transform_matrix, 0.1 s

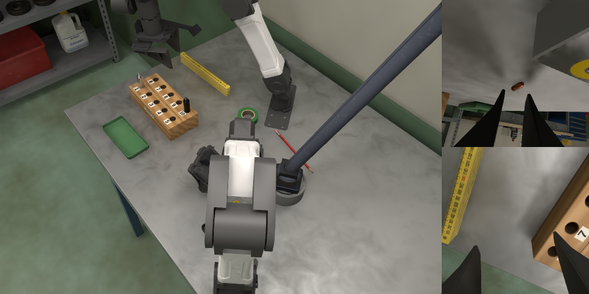R 398 -297 117, -6 -3 -100, -6 100 -3, 75. L 195 58 22, 70 -9 -71, 13 99 0, 22. Camera 22 531 833, 17 -59 -79, -96 -27 0
right matrix: -0.997 -0.056 -0.059 0.398 -0.055 0.998 -0.032 -0.297 0.061 -0.028 -0.998 0.117; gripper: 0.075
left matrix: -0.702 0.129 0.701 0.195 0.089 0.992 -0.094 0.058 -0.707 -0.004 -0.707 0.022; gripper: 0.022

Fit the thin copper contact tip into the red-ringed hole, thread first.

left matrix: -0.705 0.126 0.698 0.197 0.087 0.992 -0.092 0.058 -0.704 -0.004 -0.710 0.016
